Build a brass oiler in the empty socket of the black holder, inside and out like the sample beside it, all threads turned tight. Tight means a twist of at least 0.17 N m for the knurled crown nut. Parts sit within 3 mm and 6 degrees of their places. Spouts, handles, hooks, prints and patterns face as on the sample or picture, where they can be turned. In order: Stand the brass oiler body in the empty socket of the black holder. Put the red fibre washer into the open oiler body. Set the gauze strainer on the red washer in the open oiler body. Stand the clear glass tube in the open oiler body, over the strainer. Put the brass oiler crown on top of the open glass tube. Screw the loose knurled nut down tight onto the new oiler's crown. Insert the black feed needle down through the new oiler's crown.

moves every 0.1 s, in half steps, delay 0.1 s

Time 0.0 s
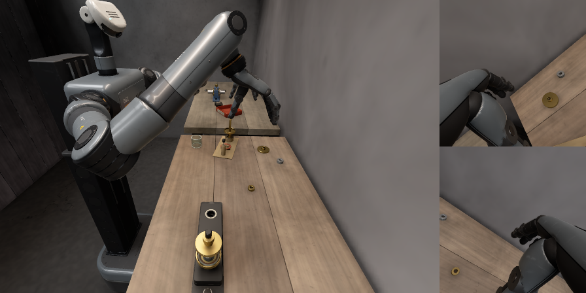C532 R525555385501600500600499494096t517487622i529606624m506607625r482607621e449552329 L531574487499600500400499507096t517513622i529394623m506393625r482393621e460579546

hold
B499500496
B495500485
B491500469
R495498495 B486501454
L496496493 B483501442
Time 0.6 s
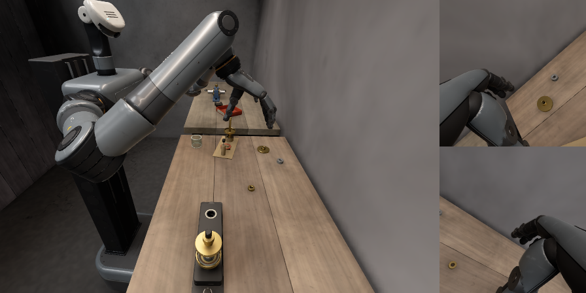C532 R517555375500600500599500486096t517487622i529606623m506607625r482607621e436552325 L531575476499600500401499515096t517513622i529394623m506393625r482393621e465579541

B480501435
R496498499 B479501430
L498500502 B478502428
B478502428
R498500498 B479501433
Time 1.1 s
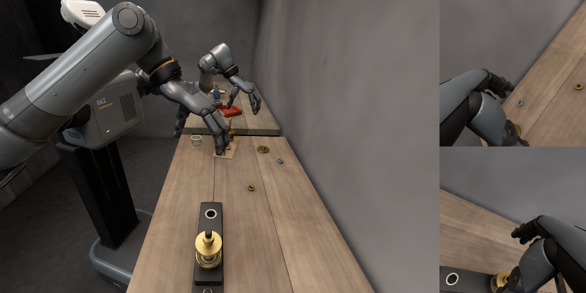C532 R483555345500600500592500461096t517487622i529606623m506607625r482607621e391552318 L523574439499600500408499540096t517513622i529394623m506393625r482393621e476579518

B482501442
R503500503 B485501451
B488501463
B493500478
R504500501 L503500503
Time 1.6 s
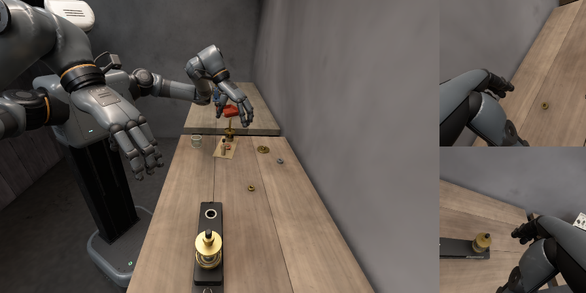C532 R457555331501600500584499446096t517487622i529606623m506607625r482607621e363552320 L512574417499600500416499555096t517513622i529394623m506393625r482393621e480579503

R507500503
L505504503
hold
hold
hold
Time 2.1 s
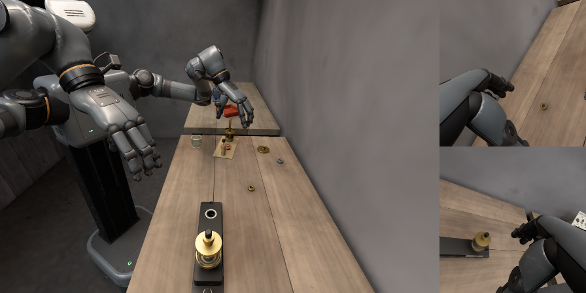C532 R458555332500600500584499446096t517487622i529606623m506607625r482607621e364552320 L513574418499600500416499555096t517513622i529394623m506393625r482393621e480579504

hold
L502500500
hold
hold
hold
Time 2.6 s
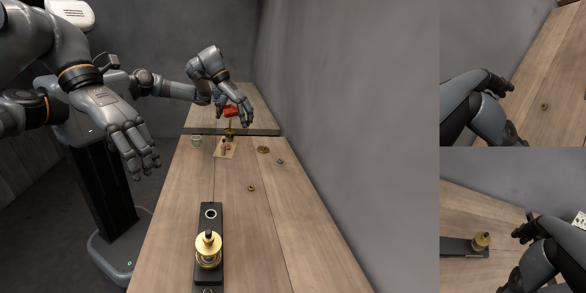C532 R458555332500600500584499446096t517487622i529606623m506607625r482607621e364552320 L513574417499600500416499555096t517513622i529394623m506393625r482393621e480579504

Lr500502501
Lr502525501
Lr505554485
Lr505560459
Lr502540447
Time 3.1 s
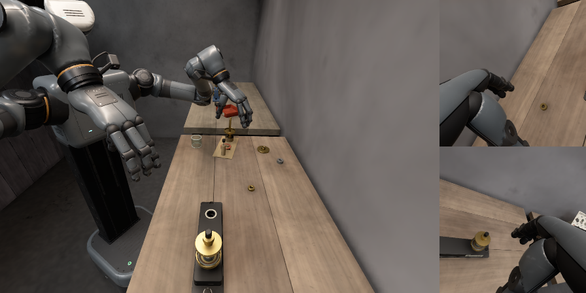C532 R458555332500600500584499446096t517487622i529606623m506607625r482607621e363552320 L513574417499600500416499555096t517513622i529394623m506393625r486446606e480579504

hold
hold
Lr500500495
hold
Rr500498500
Rr502475501
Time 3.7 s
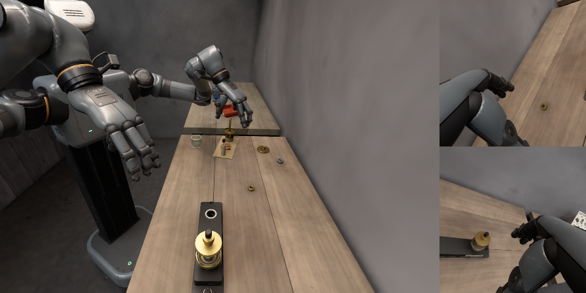C532 R458555332500600500584499446096t517487622i529606623m506607625r482606621e363552320 L513574417499600500416499555096t517513622i529394623m506393625r487460567e480579504

Rr505446485
Rr505441460
Rr502460446
Rr501485464
hold
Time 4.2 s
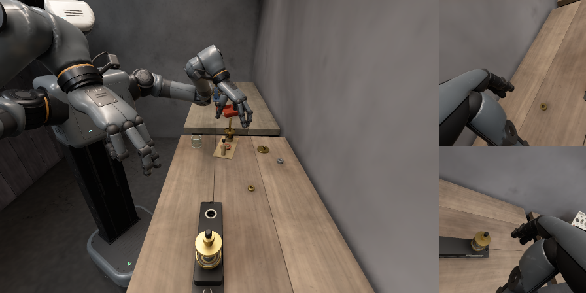C532 R458555332500600500584499446096t517487622i529606623m506607625r487540572e363552320 L513574417499600500416499555096t517513622i529394623m506393625r487460567e480579504

Rr500500495
L501500504t500497501i500503501m500503500
L501502514500496500500t500491502i499508501m500509500e497488521
L501506531500492500500t500488502i499511501m500512500e490480545
L501514559500486500500t500492501i499506500m500511500e478490565
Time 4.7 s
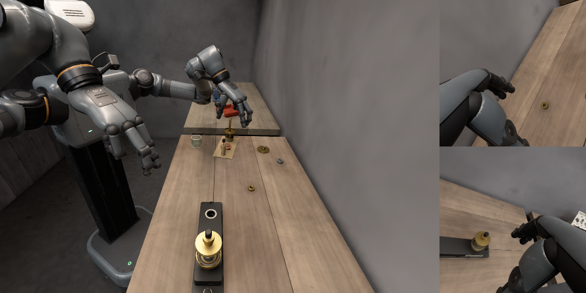C532 R458555331500600500584500446096t517487622i529606623m506607625r487540567e363552320 L513575421499600500415499552087t517505624i528402625m506401625r487460567e479577508

L503518584500480498500t500496500i500504500m500505500
L504522598500478498500t500497500i500503500m500503500
L505524603500476500500t500497500m500502500r500500499
L506524607500474500500t500485501i499508501m500509500r500500497
L506524607502474500500t500498500i500502500m500502500r500500499
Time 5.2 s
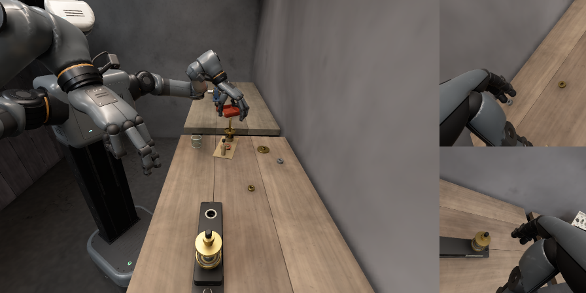C532 R458555332501600500584500446096t517487622i529606623m506607625r487540567e363552320 L515582450501600499405501531066t517494625i527410625m506411625r487460565e466581529

L506524607502474500500t500502499i500499500m500498500r500500501
L506524607502472500500
L507526609502472500500
L507526609502474500500
L507524603502474500500
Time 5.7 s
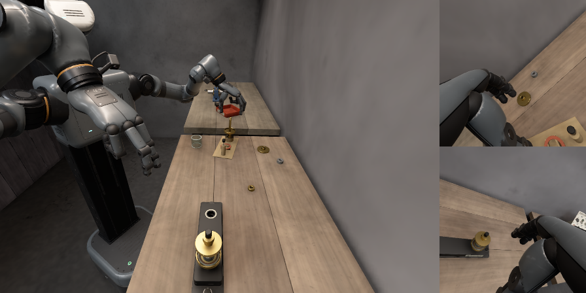C532 R458555332501600500584500446096t517487622i529606623m506607625r487540567e363552320 L517588479502600500400502507075t517499623i528408625m506407625r487460567e449591541

L505524593502476500500
L505530575500480500500
L504536554500486500500
L503536532
L501530514502498500500
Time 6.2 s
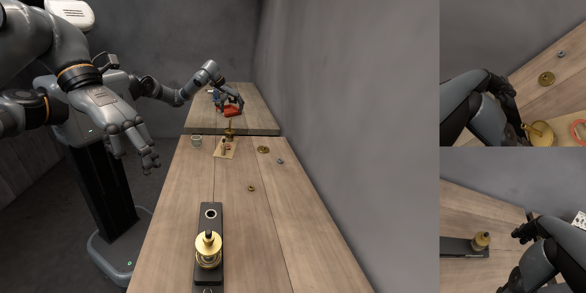C532 R458555332500600500584499446096t517487622i529606623m506607625r487540567e363552320 L518597494502600500400502494075t517499623i528408625m506407625r487460567e436598544

L501518504
hold
hold
hold
L498506500
L498518500
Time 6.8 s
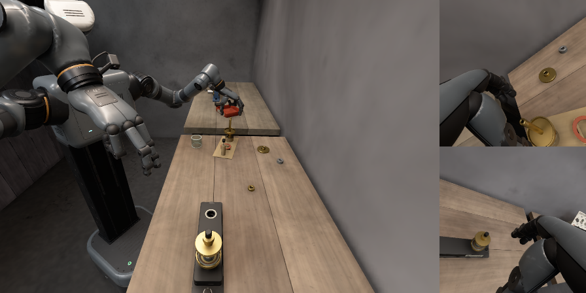C532 R458555332500600500584499446096t517487622i529606623m506607625r487540567e363552320 L518599494502600500400502494075t517499623i528408625m506407625r487460567e434599544

L498536500
L500552500
L500568500
L500576502
L500570502e466510504
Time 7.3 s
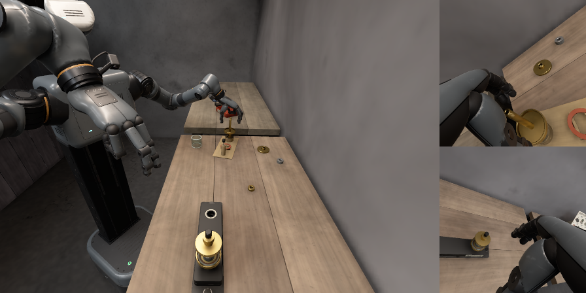C532 R458555332500600500584499446096t517487622i529606623m506607625r487540567e363552320 L518616494502600500400502494075t517499623i528408625m506407625r487460567e427603544

L500558500
L500542500
L500526500
hold
L498502500
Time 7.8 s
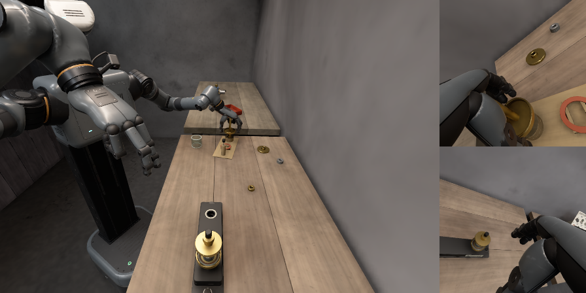C532 R458555332500600500584499446096t517487622i529606623m506607625r487540567e364552320 L518624494502600500400502494075t517499623i528408625m506407625r487460567e423604544

hold
L500500500t500493500i500504500m500505500
hold
Lm500505500
Lt500494500i500504500m500505500
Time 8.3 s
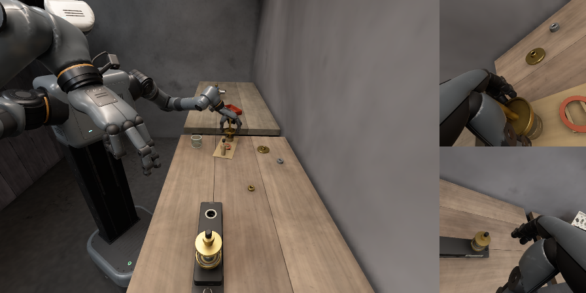C532 R458555332500600500584499446096t517487622i529606623m506607625r487540567e363552320 L518624494502600500400502494065t517493623i527411625m506413625r487460567e422604544

Lt500499500m500505500
Li500504500m500505500
Lt500501500i500504500m500505500
Li500504500m500499500
Li500504500m500499500
Lt500498501i500499500m500501500
Lt500489500i500503499m500506499r500500499
Lt501479498i499508499m500510498r500500497
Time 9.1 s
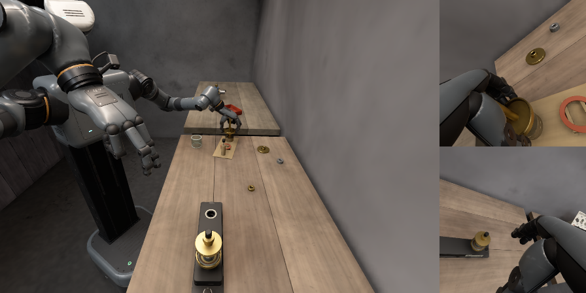C532 R458555332501600500584499446096t517487622i529606623m506607625r487540567e363552320 L518624494502600500400502494059t517493624i527417625m506417625r487460567e422604544

Lt501474497i499512499m500512498
Li499512499r500500497
Lt502475497i499513499m500514497r500500497
Lr500500497
Lr500500497
hold
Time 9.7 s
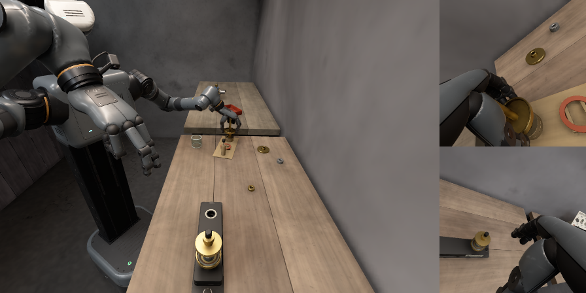C532 R458555332500600500584499446096t517487622i529606623m506607625r487540567e363552320 L518624494502600500400502494056t516491624i527418625m506418624r487460561e422604544

Lr500500497
L500492500
L500480500
L500464498r500499498
L498448498
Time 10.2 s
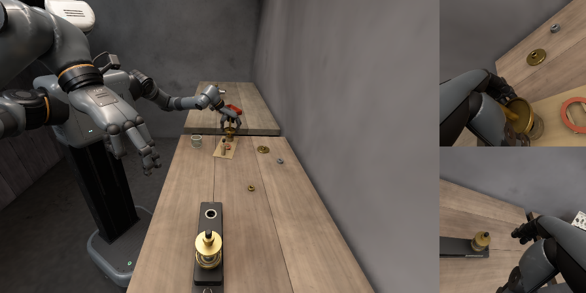C532 R458555332500600500584500446096t517487622i529606623m506607625r487540567e364552320 L518620494502600500400502494056t516491624i527418625m506418624r487459557e424604544

L498426498
L498408498r500498499
L499396496e551472501
L499392494e561464498
L495408477500504500500e560466494
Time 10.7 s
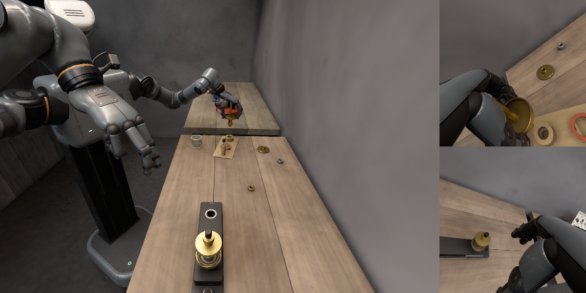C532 R458555332500600500584499446096t517487622i529606623m506607625r487540567e363552320 L518597494502600500400502494056t516491624i527418625m506418624r486457556e435598544

L490440449500510500500
L488470423500516500500
L486492403500518500500
L484502393500520500500
L483504391500522500500
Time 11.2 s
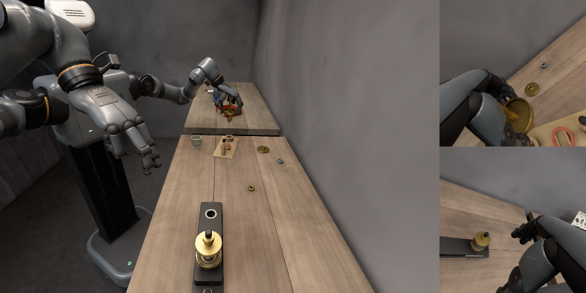C532 R458555332500600500584499446096t517487622i529606623m506607625r487540567e363552320 L514590472502600500400502508056t516491624i527418625m506418624r486457556e449591540

L481504391498522500500
L481504391498520500500
L483504391498520498500
L483504391498522498500
L483504389498522500500
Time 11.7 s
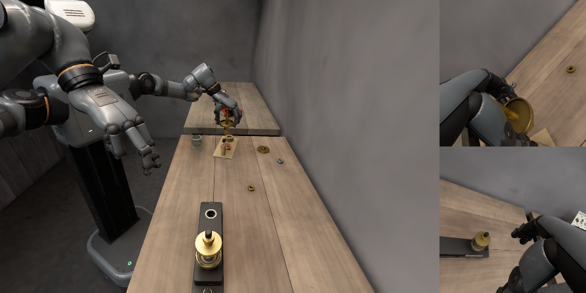C532 R458555332500600500584499446096t517487622i529606623m506607625r487540567e363552320 L510592443502600500404502527056t516491624i527418625m506418624r486457556e465584530

L483504389498522500500
L483504389498522500500t503474497
L483504389496522501500
L483504389496522501500
L481504389498522498500
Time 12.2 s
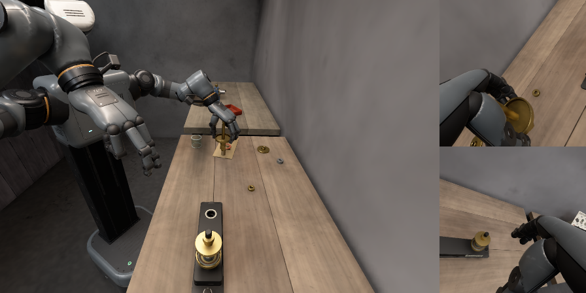C532 R458555332500600500584500446096t517487622i529606623m506607625r487540567e364552320 L505595411501600500412501548056t517491624i527418625m506418624r486457556e477584508

L481504389498522498500
L483504389498522500500
L483504389498522500500
L480504388498522498500
L481504389498520498500
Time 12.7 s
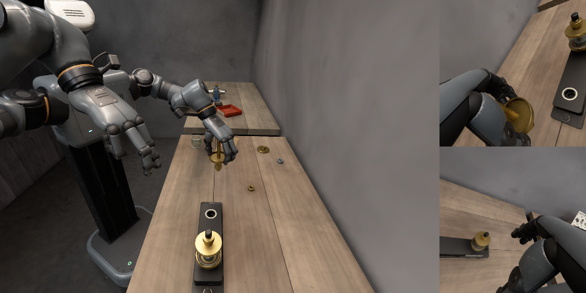C532 R458555332500600500584500446096t517487622i529606623m506607625r487540567e363552320 L501597384501600500422501563056t517491624i527418625m506418624r486457556e481584484

L482504393498520500500
L482512406498520500500
L486528423498516498500
L490548447498510498500
L494570473
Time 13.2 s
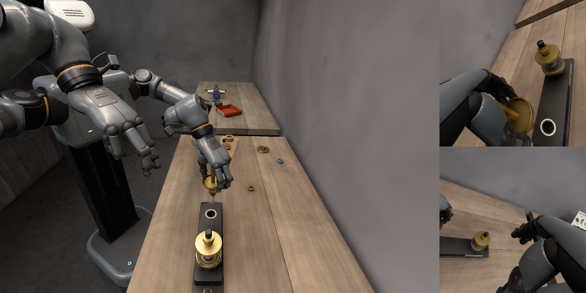C532 R458555331500600500584500446096t517487622i529606623m506607625r487540567e363552320 L497606361501600500432501574056t517491624i527418625m506418624r486457556e479584467

L498570490
L498550498498502500500
L498524500
hold
hold
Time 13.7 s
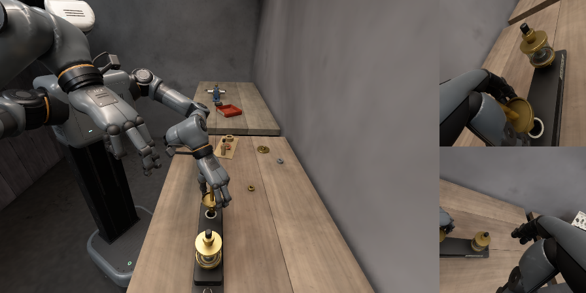C532 R458555332500600500584500446096t517487622i529606623m506607625r487540567e363552320 L497616360501600499433502574056t517491624i527418625m506418624r486457556e477590468

hold
L498496500
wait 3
L497498503500498500500
L495500503e503496503
L494502501498496500500
L496502501t501475496m500512498
